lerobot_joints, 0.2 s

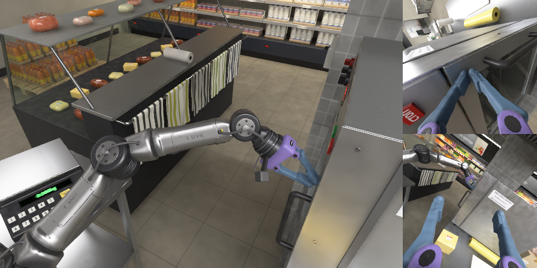R joints 75 46 -2 119 -79 77 -3, 375 -211 1467, 51 86 -7, 83 -47 30, 100. L joints 127 29 -119 49 -36 52 -120, 733 236 1364, 66 -52 -54, -41 36 -84, 0. Torso joints 283. Camera 352 -126 1838, 23 77 -60, 96 -28 1
{"right_j1.pos": 74.9, "right_j2.pos": 46.0, "right_j3.pos": -2.4, "right_j4.pos": 118.9, "right_j5.pos": -79.3, "right_j6.pos": 77.4, "right_j7.pos": -2.7, "right_grip.pos": 100, "left_j1.pos": 126.8, "left_j2.pos": 29.5, "left_j3.pos": -119.0, "left_j4.pos": 49.1, "left_j5.pos": -35.9, "left_j6.pos": 51.7, "left_j7.pos": -120.5, "left_grip.pos": 0, "t1.pos": 283.2}

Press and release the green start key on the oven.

{"right_j1.pos": 74.9, "right_j2.pos": 46.0, "right_j3.pos": -2.3, "right_j4.pos": 118.8, "right_j5.pos": -79.3, "right_j6.pos": 77.4, "right_j7.pos": -2.8, "right_grip.pos": 100, "left_j1.pos": 126.8, "left_j2.pos": 29.5, "left_j3.pos": -119.0, "left_j4.pos": 49.2, "left_j5.pos": -35.9, "left_j6.pos": 51.5, "left_j7.pos": -120.5, "left_grip.pos": 0, "t1.pos": 283.1}
